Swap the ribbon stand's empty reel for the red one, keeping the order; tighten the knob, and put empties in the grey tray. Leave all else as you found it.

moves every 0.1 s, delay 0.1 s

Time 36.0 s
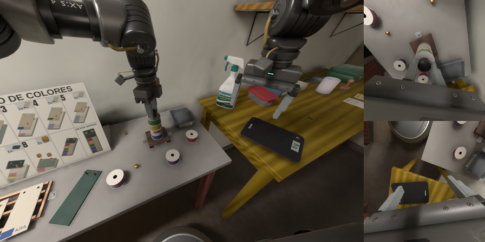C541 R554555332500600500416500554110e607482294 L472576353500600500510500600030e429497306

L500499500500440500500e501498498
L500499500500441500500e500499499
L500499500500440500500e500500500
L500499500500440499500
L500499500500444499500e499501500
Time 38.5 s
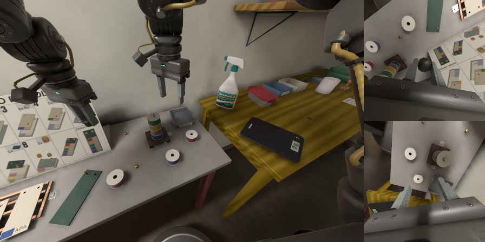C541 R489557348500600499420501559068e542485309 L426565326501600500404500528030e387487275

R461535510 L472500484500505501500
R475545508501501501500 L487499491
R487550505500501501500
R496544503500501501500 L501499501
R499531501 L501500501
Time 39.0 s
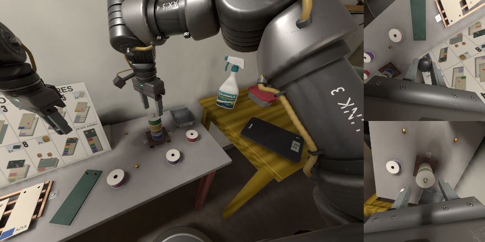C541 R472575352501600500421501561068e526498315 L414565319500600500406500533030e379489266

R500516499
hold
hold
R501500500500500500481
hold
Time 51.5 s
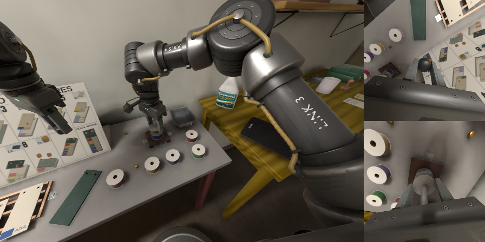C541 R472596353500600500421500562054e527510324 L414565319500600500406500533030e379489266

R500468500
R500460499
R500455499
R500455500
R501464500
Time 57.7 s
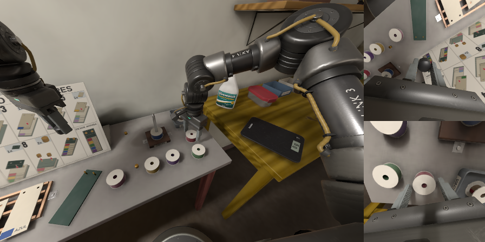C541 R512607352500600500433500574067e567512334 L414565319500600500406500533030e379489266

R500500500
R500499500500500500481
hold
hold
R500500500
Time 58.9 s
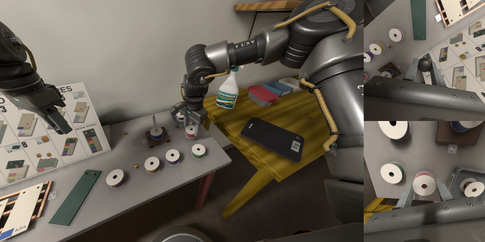C541 R511597352500600500433500574054e567508332 L414565319500600500406500533030e379489266

R480449500
R472455500
R465461500
R457469501
R452475501
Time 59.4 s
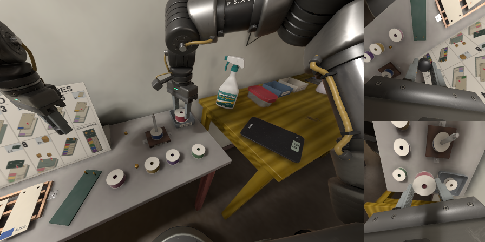C541 R498574352500600500433500574054e556496323 L414565319500600500406500533030e379489266

R449484501
R449490501
R458495501
R468498500
R483499500
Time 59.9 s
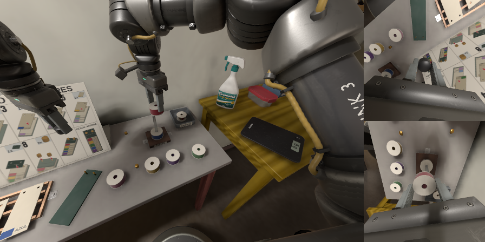C541 R475567352500600500433500574054e529496314 L414565319500600500406500533030e379489266

hold
hold
hold
hold
R500507500
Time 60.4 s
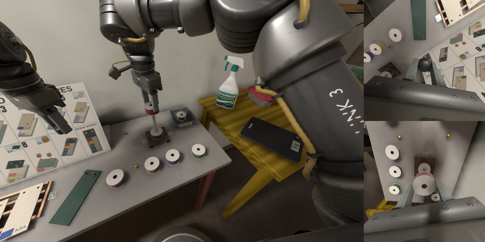C541 R472567352500600500433500574054e524497313 L414565319500600500406500533030e379489266

R500514500
R501519501
R501521500
R500528500
R500535499
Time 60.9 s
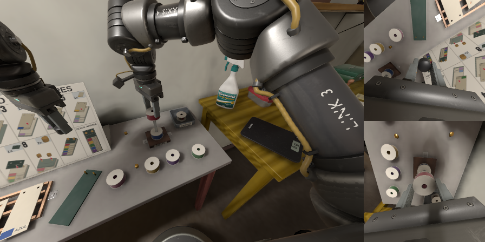C541 R472576352500600500433500574054e526500316 L414565319500600500406500533030e379489266

R501541500
R500540500
R500533500
R500522500500500500514
R500510500
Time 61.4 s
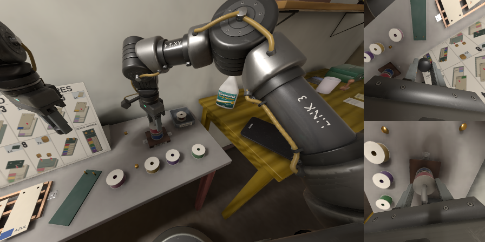C541 R472594352500600500433500574054e528510324 L414565319500600500406500533030e379489266

R500503499
hold
hold
hold
R501491499
R501483496
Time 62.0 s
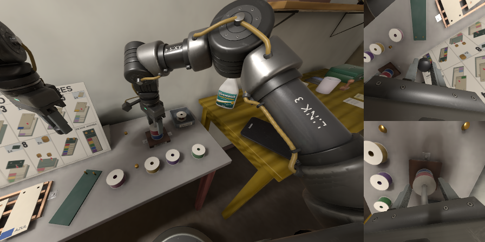C541 R472596352500600500432500574068e528511325 L414565319500600500406500533030e379489266

R501482485
R501488471
R501494458
R502498451
R502502447
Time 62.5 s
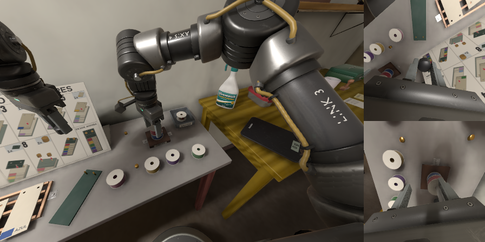C541 R472589340500600500432500574068e531506324 L414565319500600500406500533030e379489266

R502507448
R501516454
R501525463
R501528476
R501525488
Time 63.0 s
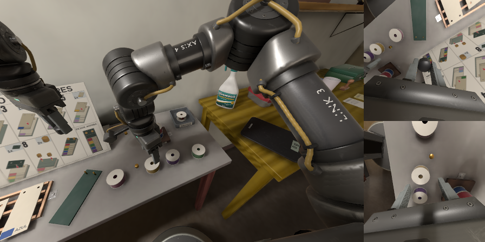C541 R473597317500600500432500574068e532507325 L414565319500600500406500533030e379489266

R500516496
R500506499
hold
hold
R500507500
R500515500
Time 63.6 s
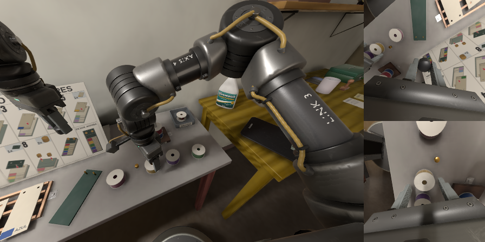C541 R473602315500600500433500574068e531511327 L414565319500600500406500533030e379489266

R500519500
R500517500
R500510500
hold
hold
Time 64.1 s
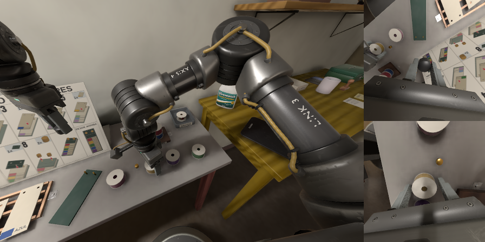C541 R473610315500600500432500574068e529517329 L414565319500600500406500533030e379489266

R500500500500500500481
hold
hold
hold
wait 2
R501490500
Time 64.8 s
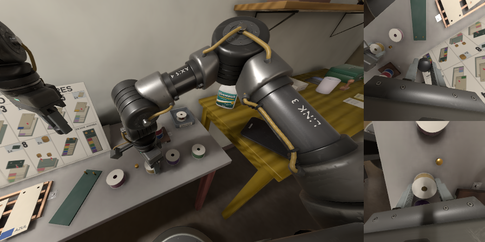C541 R473610315500600500432500574053e529517329 L414565319500600500406500533030e379489266

R501479500
R500465502
R500456505e509469486
R500451511
R499451517
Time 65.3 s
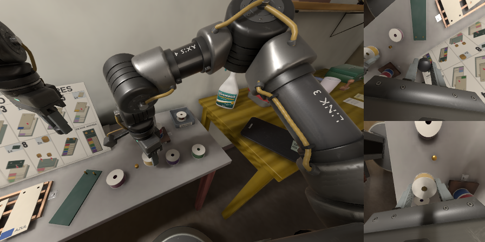C541 R473595317500600500433500574053e532508325 L414565319500600500406500533030e379489266

R499455525
R499459532
R499467539
R499474544e491485482
R499483549e485491485
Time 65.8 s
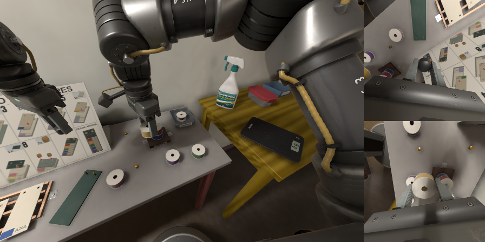C541 R473575332500600499432500574053e534496318 L414565319500600500406500533030e379489266

R499488549
R499494541
R499499530
R500501516
R500500506
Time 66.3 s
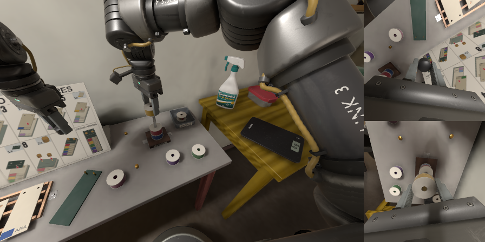C541 R472570352500600499432500574053e526496313 L414565319500600500406500533030e379489266

hold
hold
hold
R500508500
R501515500
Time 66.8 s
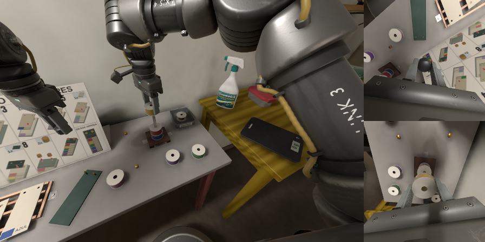C541 R472571353500600500432500574053e525497313 L414565319500600500406500533030e379489266

R501520499
R500522500
R500530500
R500536500
R500533500
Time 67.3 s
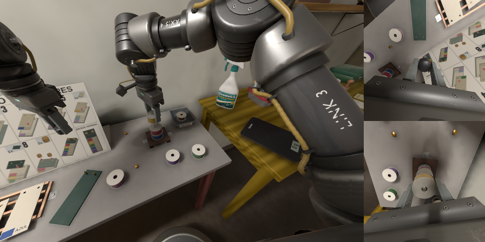C541 R472583353500600500432500574053e527502318 L414565319500600500406500533030e379489266

R500524500500500500514
R500512500
hold
hold
hold
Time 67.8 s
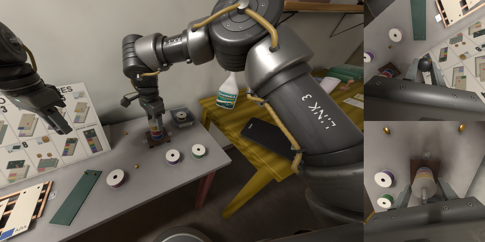C541 R472591353500600500433500574067e527507322 L414565319500600500406500533030e379489266

hold
R500490499
R501478499
R502466498
R506461497
R517466492
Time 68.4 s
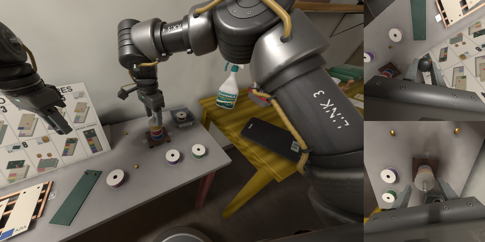C541 R472582352500600500433500574067e528503319 L414565319500600500406500533030e379489266

R529475487
R541486481
R547495478
R549501477
R548506477
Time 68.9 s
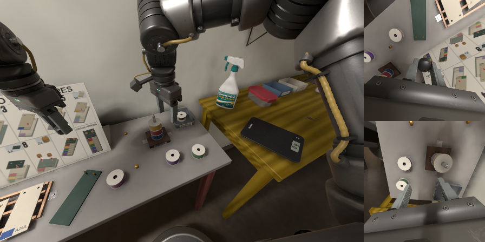C541 R490573344500600500432500574067e545492318 L414565319500600500406500533030e378489266

R546512477
R545520478
R540529481
R534537484
R524544488
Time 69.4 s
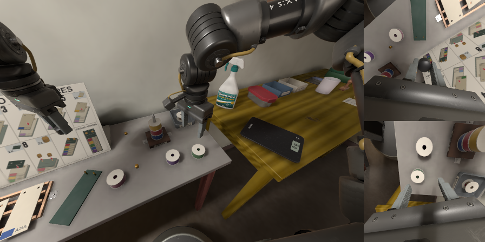C541 R512583334500600500433500574067e570494322 L414565319500600500406500533030e378489266

R516547492
R509541495
R504530498
R501516499
R500506499
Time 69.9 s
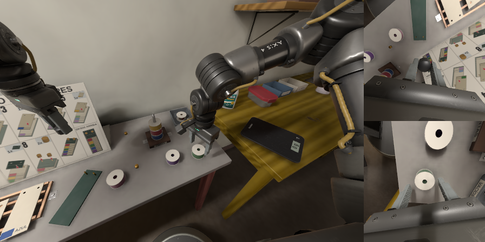C541 R518602330500600500433500574067e575506330 L414565319500600500406500533030e379489266

hold
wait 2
R500507501
R500515502
R500519501
R500517501
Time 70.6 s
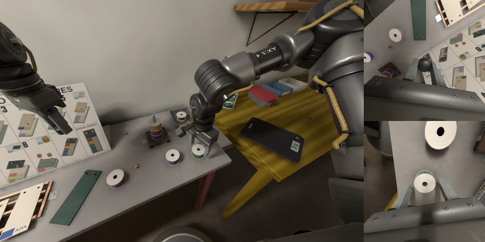C541 R518605331500600500433500574067e574509332 L414565319500600500406500533030e379489266

R500510500
hold
hold
R500500499500500500481
hold
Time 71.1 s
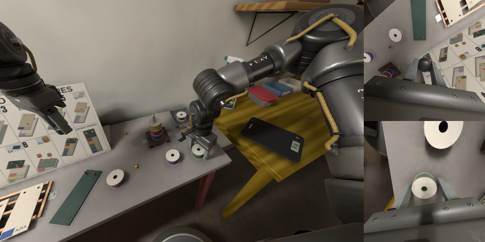C541 R518610331500600500433500574067e573512334 L414565319500600500406500533030e379489266

R500500500
Re500497498
hold
hold
hold
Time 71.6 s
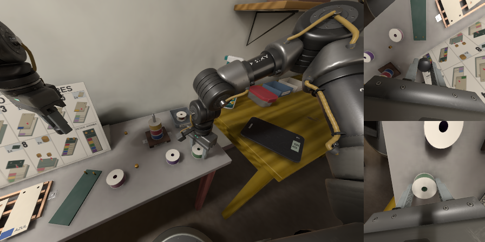C541 R518610331500600500433500574053e573511334 L414565319500600500406500533030e379489266

hold
R500490500
R499479500
R497464501
R494455503
R488450506
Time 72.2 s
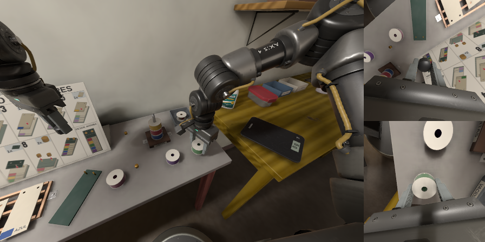C541 R517600331500600500432500574053e574506331 L414565319500600500406500533030e379489266

R482450508e490470480
R475455512e479474482
R467460515e470479485
R461469518e462487489
R457476520e455491491
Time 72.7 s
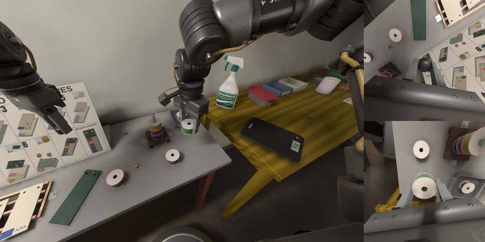C541 R505577337500600499433501574053e567493322 L414565319500600500406500533030e379489266

R455484522
R453489523
R453494523
R454498522
R461500519
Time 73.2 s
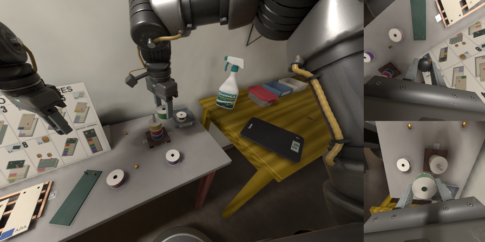C541 R482570348500600499433501574053e541493317 L414565319500600500406500533030e379489266

R472500514
R485500508501500501500
hold
hold
hold
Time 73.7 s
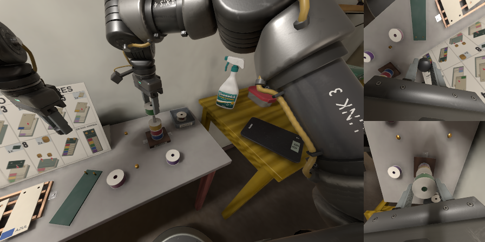C541 R472571353500600500433500574053e525497314 L414565319500600500406500533030e379489266

hold
R499505499
R500511499
R500515499
R500516500
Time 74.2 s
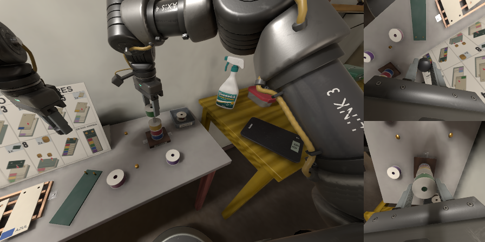C541 R472573352500600500433500574053e526498315 L414565319500600500406500533030e379489266

R500519500
R500520500
R501519500
R501514500500500500514
R500508500
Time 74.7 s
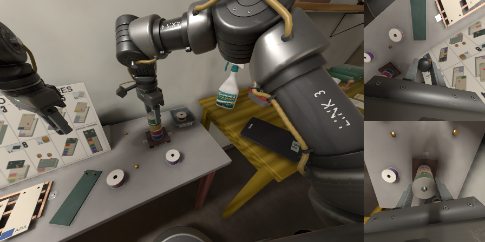C541 R472583352500600500433500574053e527503319 L414565319500600500406500533030e379489266

hold
hold
hold
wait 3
R500488499
R502474499 L502500501
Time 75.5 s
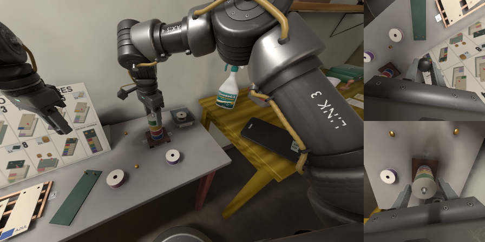C541 R472584352500600500433500574067e527504320 L414565319500600500406500533030e379489266

R507462495 L510500505500498500500
R516459489 L521499511500496500500
R529466480 L536499520500495500500
R541478473 L547499527500495500500
R549490469 L553500530500495500500e542495534
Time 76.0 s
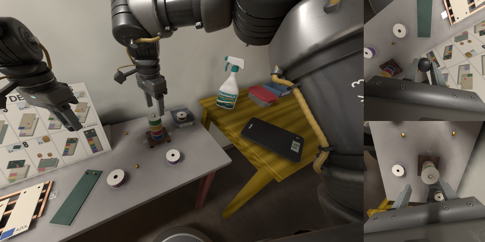C541 R478568348500600500433500574067e534493314 L422565323500600500404500529030e385488272

R550496467 L553500530500495500500e545496532
R549499465 L551500529501495500500e546499530
R548500464 L551500529501495499500e547501529
R549501465 L552500529501495499500
R548500467 L552501529500495500500
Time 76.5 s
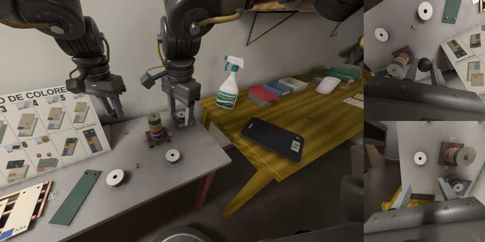C541 R502565331499600501432499574067e564486315 L447565338500600500402500520030e407486289

R541500472 L550505529500495500500
R531500478 L545512526501495500500
R516501487 L531519518501495499500
R505501495 L516522510501495499500
L504515504
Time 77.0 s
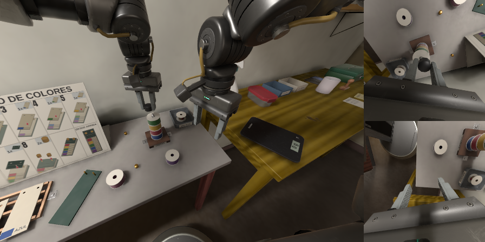C541 R519565319499600501432499574067e583486312 L470569351500600500401500511030e430492301

L500506501500499500500
hold
hold
hold
L499502500
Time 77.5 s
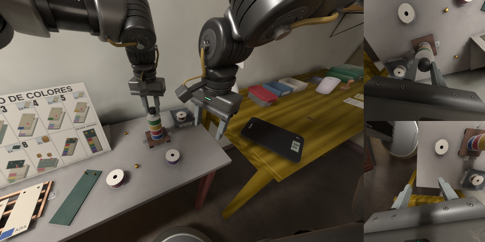C541 R520565319500600500433500574067e583486313 L472573353500600500400500509030e431495304

L498504500
L499505500
L500506500
L500506500e500500500
L500506500
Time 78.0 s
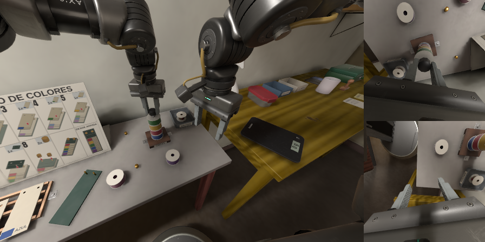C541 R520565319500600500433500574067e583486313 L472575353500600500400500509030e430496305

L500505500
L500506500
L500507500
L500500501
hold
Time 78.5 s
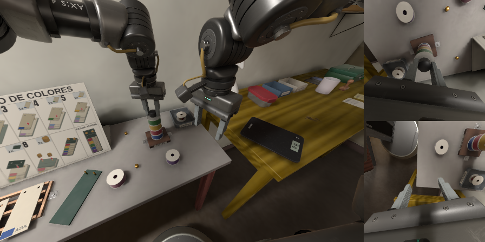C541 R520565319500600500433500574067e583486313 L472577353500600500400500508030e430496305

hold
hold
hold
hold
L500501500500523500505
L500501500500546500500
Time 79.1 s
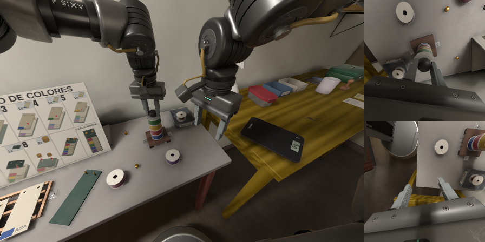C541 R520565319500600500433500574067e583486313 L472577353500600500400500509030e430496305

L500501500500559500500e506489491
L500501500500560500500
L500501500500560500500
L500501500500560500500e508490491
L500501500500559500500e506493494
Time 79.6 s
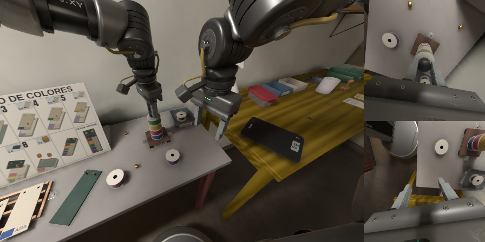C541 R520565319500600500433500574067e583486313 L472577353500600500447500585031e433492301

L500501500500559500500e502498498
L500502500500560500500
L500502500500560500500e501499499
L500502500500560500500e499501501
L500502499500560500500e498502501
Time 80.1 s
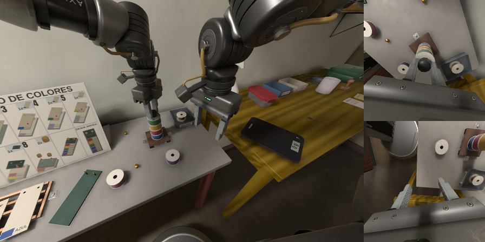C541 R520565319500600500433500574067e583486313 L472577353500600500547500588031e435489299

L500502499500560500500e499501501
L500502499500559500500e499501501
L500502499500560500500e498501502
L500502499500559500500
L500501499500560500500e500500500
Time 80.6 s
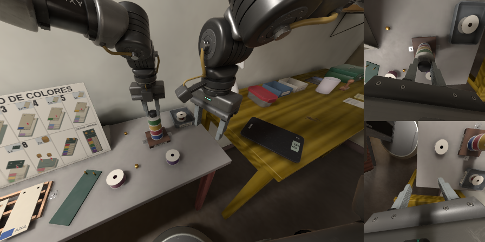C541 R520565319500600500433500574067e583486313 L472577353500600500600500504031e435489299

L500501499500560500500e500502501
L500501499500560500500e499502501
L500500499500560500500e500500500
L500500499500560500500e499501501
L500500499500560500500
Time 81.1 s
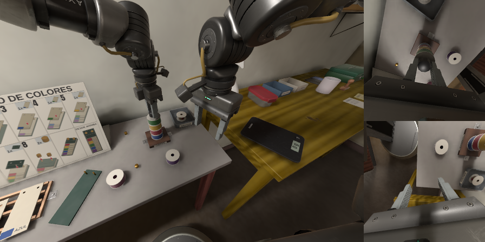C541 R520565319500600500433500574067e583486312 L472577352500600500554500416031e435489299

L500500500500559500500e501499499
L500499500500559500500e500500501
L500499500500560500500e498501502
L500499500500560500500
L500498500500560500500e505495495
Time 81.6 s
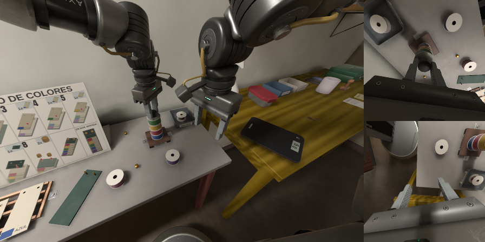C541 R520565319500600500433500574067e583486312 L472577352500600500454500411031e435489299

L500498500500556500500
L500498500500537500500
hold
hold
L500498500500500500500
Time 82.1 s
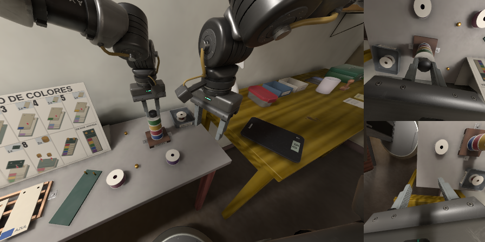C541 R520565319500600500433500574067e583486312 L472577352500600500406500466031e437487297

hold
hold
L500500500
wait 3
L500499500500497500510
L500499500500490500508
L500499500500472500500
L500499499500454500500
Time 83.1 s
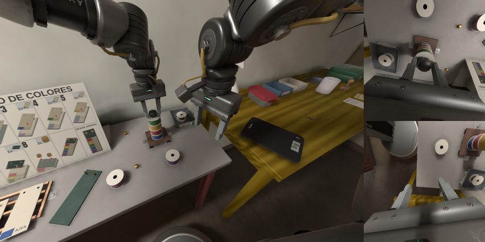C541 R520565319500600500433500574067e583486312 L472577353500600500409500458039e437487297

L500500500500444500500
L499500500500442500500
L500501500500441500500
L500500500500441500500
L500500499500441500500
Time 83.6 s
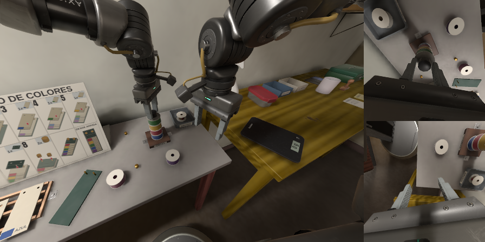C541 R520565319500600500433500574067e583486313 L472577353500600500485500401039e433491301

L500500499500442500500
L500500500500442500500
L500500500500441500500
L500500500500442500500e500504503
L500501499499442500500e502501501
